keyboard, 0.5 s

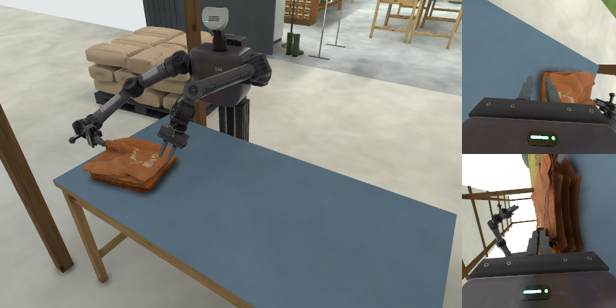R -651 869 1361, 77 9 -63, -7 100 6, 3. L -271 733 1047, -44 88 -16, -87 -37 33, 25. Base. Camera 962, -1 57 82, 100 1 0

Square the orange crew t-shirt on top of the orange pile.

R> d2 f3 w2 x2
